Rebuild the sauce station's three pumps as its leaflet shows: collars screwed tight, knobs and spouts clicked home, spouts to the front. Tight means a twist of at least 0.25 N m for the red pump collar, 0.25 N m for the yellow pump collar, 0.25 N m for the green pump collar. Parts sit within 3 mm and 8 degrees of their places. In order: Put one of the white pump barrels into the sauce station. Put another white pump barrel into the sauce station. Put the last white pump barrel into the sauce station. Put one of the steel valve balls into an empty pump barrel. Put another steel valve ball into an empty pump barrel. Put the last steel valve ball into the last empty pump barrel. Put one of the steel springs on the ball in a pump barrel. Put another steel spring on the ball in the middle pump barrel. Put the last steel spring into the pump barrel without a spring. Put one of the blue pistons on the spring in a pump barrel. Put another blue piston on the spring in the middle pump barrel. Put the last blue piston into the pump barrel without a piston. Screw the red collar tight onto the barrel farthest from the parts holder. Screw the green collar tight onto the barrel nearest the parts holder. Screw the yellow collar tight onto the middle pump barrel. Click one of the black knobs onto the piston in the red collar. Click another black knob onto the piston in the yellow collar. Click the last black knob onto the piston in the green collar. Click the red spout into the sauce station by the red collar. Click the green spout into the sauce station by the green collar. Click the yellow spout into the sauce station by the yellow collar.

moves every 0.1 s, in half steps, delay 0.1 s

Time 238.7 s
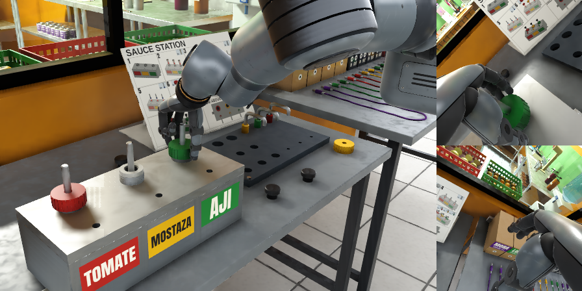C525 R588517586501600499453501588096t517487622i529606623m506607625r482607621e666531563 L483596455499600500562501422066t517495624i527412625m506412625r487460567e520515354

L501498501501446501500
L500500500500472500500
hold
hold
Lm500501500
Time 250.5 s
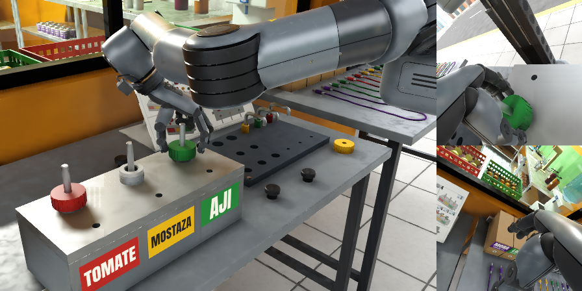C525 R588517586501600499453501588096t517487622i529606623m506607625r482607621e665531563 L483596455502600500402502481061t517492624i527415625m506415625r487458559e500534382

L501498496501390501500t500501500i500499500r500501505e543446416
L501498501501390501500r500501504
L501498501503392500500
L500500500503406500500r500500502
L500500500501420501500
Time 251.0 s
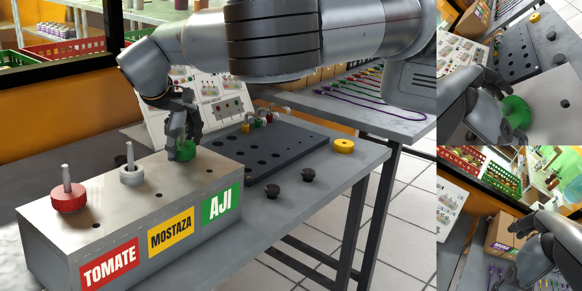C525 R588517586501600499453501588096t517487622i529606623m506607625r482607621e665531563 L483596455501600501464501407067t517495624i527412625m506412624r487460566e512520362

R500500500 L500502500501428501500
L500500500501436501500
L503500500501444501500
L504500501501446501500
L504500501501446501500
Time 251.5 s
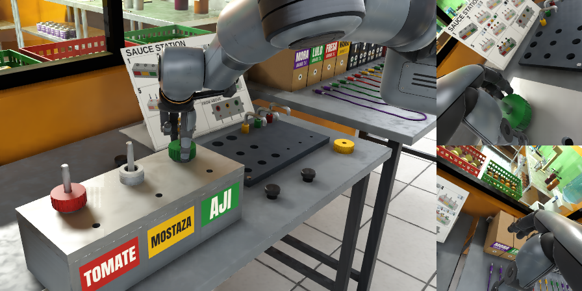C525 R588517586501600499453501588096t517487622i529606623m506607625r482607621e665531563 L483596455500600501524501403066t517495624i527412625m506412624r487460567e518509357

L503500503501438501500e511538483
L501500501501424501500e510572482
L499500499503418503500
L497496500503428503500
L499498501501448501500
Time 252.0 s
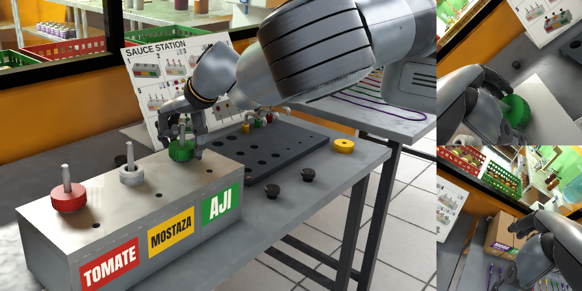C525 R588517586500600499453501588096t517487622i529606623m506607625r482607621e665531563 L483596455498600501578502437066t517495624i527412625m506412624r487460567e521521353

L499500501500472500500
hold
hold
hold
Lt500496500i500504500m500504500
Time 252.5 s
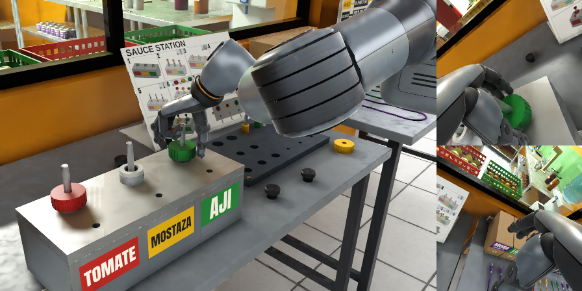C525 R588517586500600499453501588096t517487622i529606623m506607625r482607621e665531563 L483596455498600501588502452066t517495624i527412625m506412624r487460567e520530354

Lt500495500i500505500m500505500
Li500505500m500505500
Lt500496500i500505500m500505500
Lt500496500i500505500m500505500
Lt500496500i500505500m500505500
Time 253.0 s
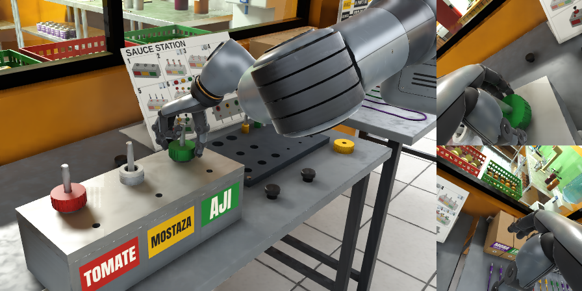C525 R588517586501600499453501588096t517487622i529606623m506607625r482607621e665531563 L483596455498600501588502452055t517490624i527418625m506418625r487460567e520530354

Lt500496500i500499500m500499500
Lt500501500i500499500m500499500
Lt501492499i500505499m500505499r500500499
Lt502480497i499512499m500512498r500500497
Lt503468493i499518498m500517496
Lt502469493r500500497
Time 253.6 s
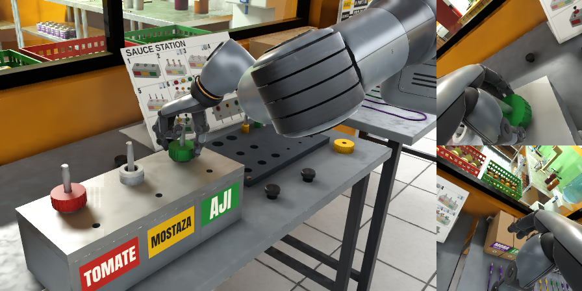C525 R588517586501600499453501588096t517487622i529606623m506607625r482607621e665531563 L483596455498600501588502452049t517486623i527420624m506421625r487460565e520530354

L503500500500506500500t503467492i499518497m500517495r500500497
L503500500500528500500r500500497
L500500500499552499500r500500497
L503502500499570499500r500500497
L503502500499580499500
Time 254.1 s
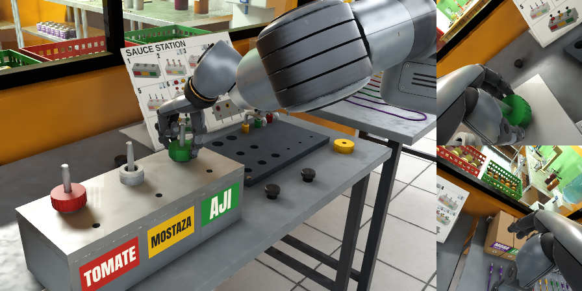C525 R588517586501600500453501588096t517487622i529606623m506607625r482607621e665531563 L483596455499600501572502430048t516485623i526421625m506421624r487460560e521523353

L503502500500578500500r500499497
L501500499500566500500
L501500499500558500500
L501502499500556500500t505467492r500499499
L501502499499560499500
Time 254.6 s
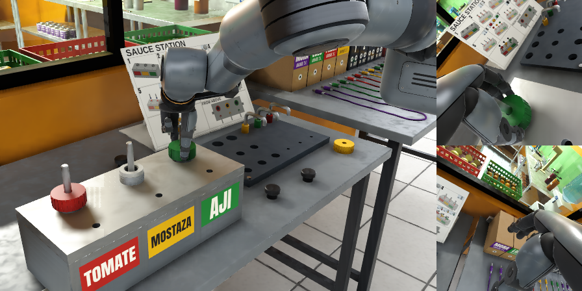C525 R588517586500600499453501588096t517487622i529606623m506607625r482607621e665531563 L483596455499600502516502401048t515485623i526421625m506421624r487459557e519511356

L503500500499568499500
L503500500500574497500
L503500500500584497500
L503500500500598500500e458572551
L503500500500610500500
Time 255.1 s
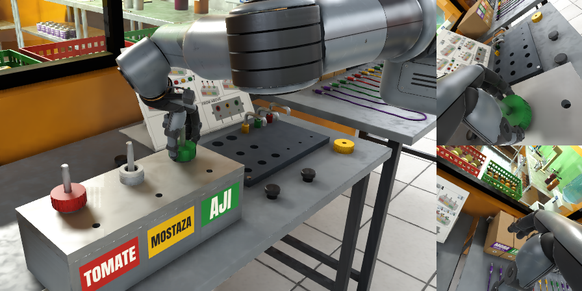C525 R587517586501600500453501588096t517487622i529606623m506607625r482607621e665531563 L483596455501600502449502414048t516485624i526421625m506422624r487458557e512522361

L506500500500614500500
L506500500499606499500e458536582
L504500499497588500500
L504500499499568501500
L504500499499550501500
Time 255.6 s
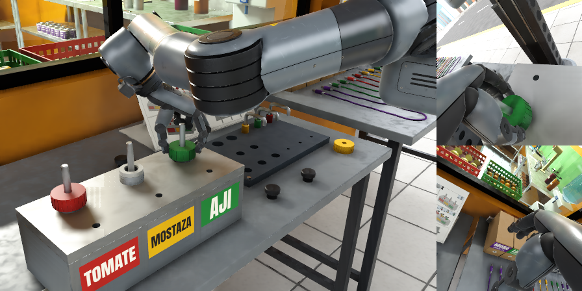C525 R587517586501600499453501588096t517487622i529606623m506607625r482607621e665531563 L483596455502600501401503490048t517486624i526422625m506423624r487458557e501535380

L503500497499538501500
L503500497499530501500m500513496r500499500
L503500497499524499500e493494516
L501500493499520499500t496465491
L501500493499514501500
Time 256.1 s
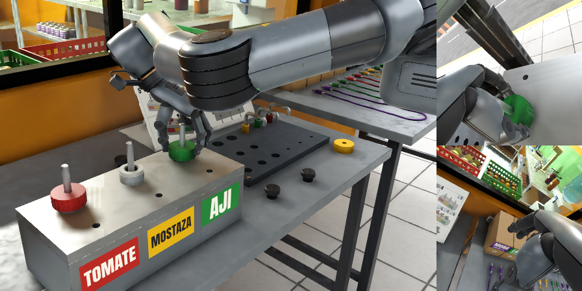C525 R587517586501600499453501588096t517487622i529606623m506607625r482607621e665531563 L483596456503600500402503519047t523487624i526422625m506425624r486457557e499537387

hold
R500498497 Lt493466491i499516497
hold
hold
Lt496481497i500509499m500507498
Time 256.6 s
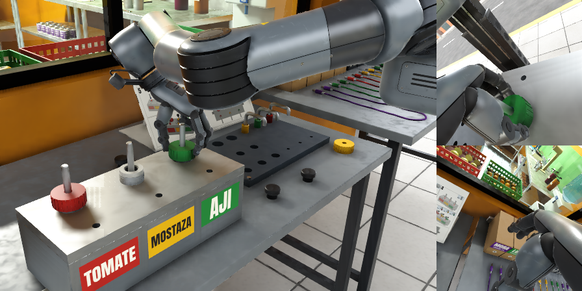C525 R587517586501600499453501588096t517487622i529606623m506607625r482607621e665530563 L483596456502600500403502522047t522486624i526422625m506424624r486457557e499536388

Lt500498500i500501500m500501500
R504500499 L501500496t501501500i500499500m500499500
Lt500501500i500498500m500499500
Lt500501500i500497500m500498500
L500502500500502500500t500501500i500497500m500498500
Lt498506500i501492500m500491500r500501503
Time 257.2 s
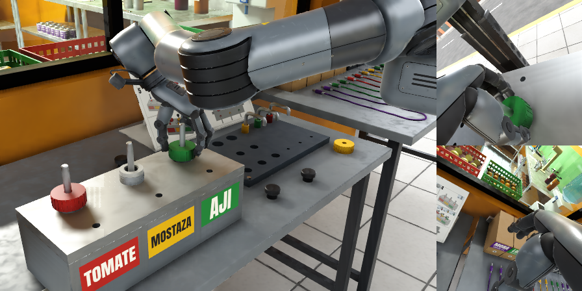C525 R588517586500600499453501588096t517487622i529606623m506607625r482607621e665531563 L483596455502600500403502524053t523490624i527420625m506422624r486457557e499536388

Lt495507499i501492500m500490500r500502506
Lt495505499i501494500r500503507
Lt496501500i500498500r500501506
Lt498499500m500499500r500501504
Lr500500503
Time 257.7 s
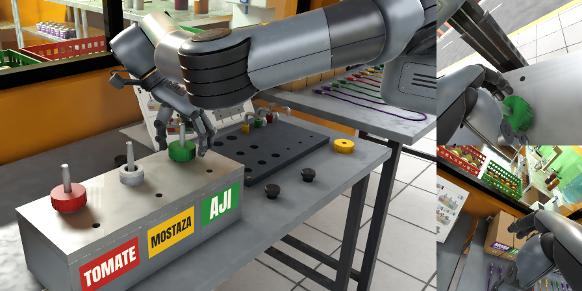C525 R588517586500600499453501588096t517487622i529606623m506607625r482607621e665531563 L483597455502600500403502524068t517496623i527412625m506412624r487460564e499537388

hold
Lt500499500
hold
L500490497t500501500i500498500m500498500
L500470497e496474496
L500448500e493454496
L501432501t500501500e494452494
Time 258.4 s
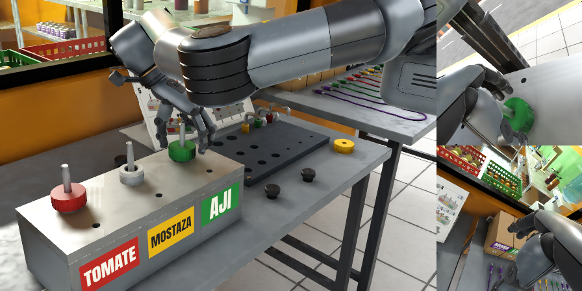C525 R588517586501600499453501588096t517487622i529606623m506607625r482607621e665531563 L483594455502600500403502524068t517495623i527411625m506411624r487460567e498534388

L511428508500496500500
L531434522500490500500
L554458539500484500500
L574494553500480500500
L584522560499478499500
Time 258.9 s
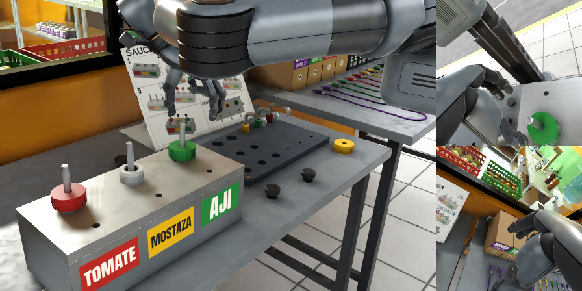C525 R588517586501600499453501588096t517487622i529606623m506607625r482607621e665531563 L488578458502600500402502519070t517496623i527410625m506410624r487460567e497526387

L587534563499478499500e496520518
L587536563500478500500e497526520
L587534563501476501500e500540523
L588534562501476499500e500538525
L588534562501476499500
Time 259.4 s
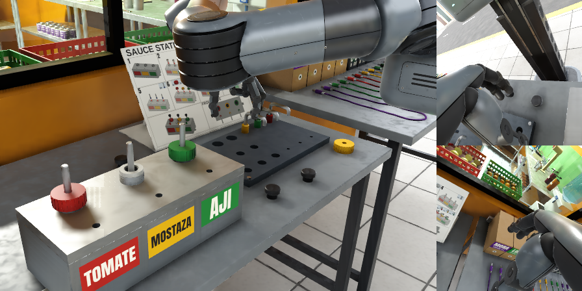C525 R588517586501600499453501588096t517487622i529606623m506607625r482607621e665531563 L513585476501600499400501496070t517496623i527410625m506410624r487460567e497533392

L587536563501476501500
L587536563501478501500
L587536563503478500500
L587534563503476500500
L587534563503476500500
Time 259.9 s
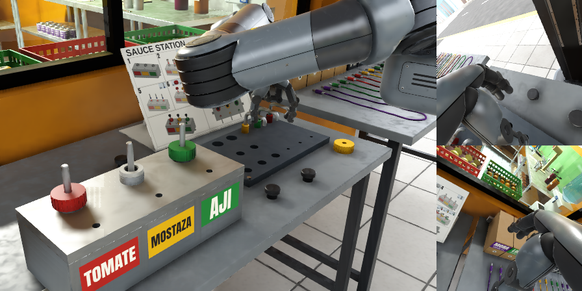C525 R588517586501600500453501588096t517487622i529606623m506607625r482607621e665531563 L536594493501600499403501475070t517496623i527410625m506410624r487460567e497542404

L587534563503478500500
L587536563501476501500e517534562
L587536563501476501500
L587536563503476500500
L587536563503476500500
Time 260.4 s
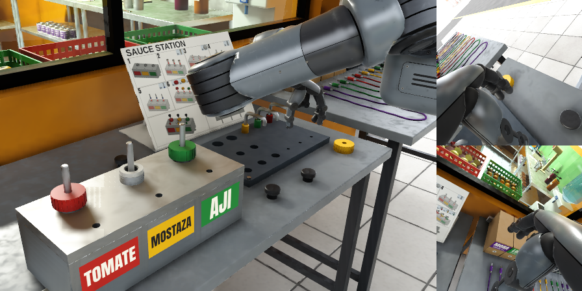C525 R588517586501600500453501588096t517487622i529606623m506607625r482607621e665531563 L559604510501600499411500455070t517496623i527410625m506410624r487460567e501552420

L587534563501478501500
L587534563501478501500
L585536562504476501500
L584534560504476501500
L574530553501480501500e555522555
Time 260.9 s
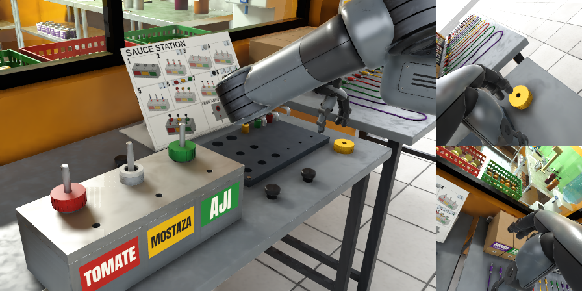C525 R588517586501600500453501588096t517487622i529606623m506607625r482607621e665531563 L583613527501600499423500437070t517496623i527410625m506410624r487460567e514563438

L554522539501486501500e543510542
L533514524503492500500
L514508508503496500500
hold
L500500500
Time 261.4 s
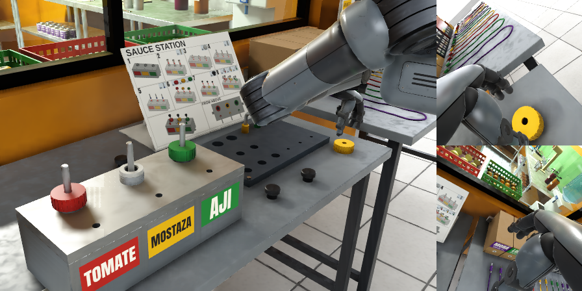C525 R588517586500600499453501588096t517487622i529606623m506607625r482607621e665531563 L596618536500600499431500428070t517496623i527410625m506410624r487460567e524567448

hold
L500506500
L499520499
L497534497
L497544497501498501500
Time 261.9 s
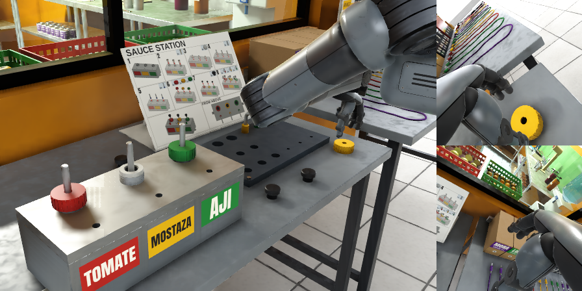C525 R588517586500600499453501588096t517487622i529606623m506607625r482607621e665531563 L596619536500600500431500428070t517496623i527410625m506410624r487460567e525568447

L497544497
L499536499
L501522499
L501510499
hold
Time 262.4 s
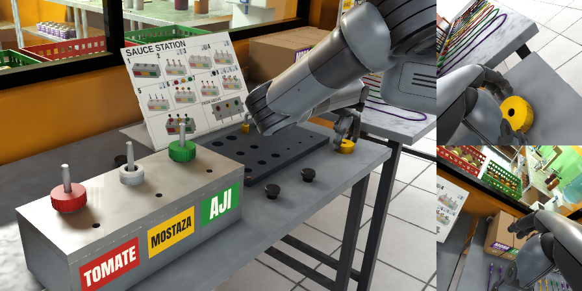C525 R588517586500600499453501588096t517487622i529606623m506607625r482607621e665531563 L595629535500600500431500427070t517496623i527410625m506410624r487460567e527571445

hold
hold
hold
L499498501
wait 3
Lt500494500i500505500m500505500
hold
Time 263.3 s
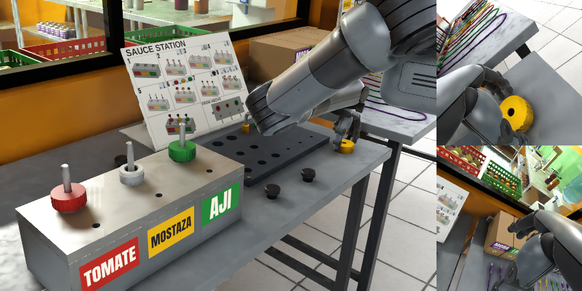C525 R588517586500600499453501588096t517487622i529606623m506607625r482607621e665531563 L595629536500600500431500427070t517496623i527410625m506410624r487460567e527571446

Li500505500m500505500
Lt500495500i500505500m500505500
Lt500496500i500505500m500505500
Lt500496500i500505500m500505500
Lt500496500i500505500m500505500
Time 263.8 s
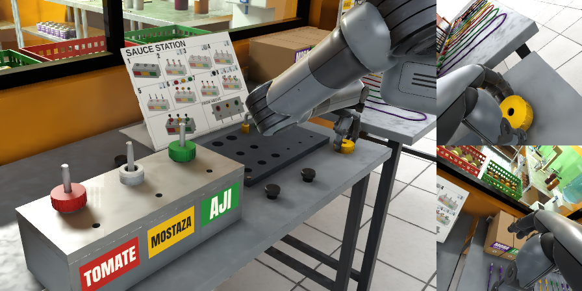C525 R588517586500600499453501588096t517487622i529606623m506607625r482607621e665531563 L595629535500600500431500427054t517489623i527418625m506418624r487460567e527571446

Lt500501500i500505500m500505500
Lt500498500i500501500m500501500
Lt500491500i500502500m500502500r500500499
Lt501484499i500504500m500504499r500500497
Lt501483498i500507499m500506498
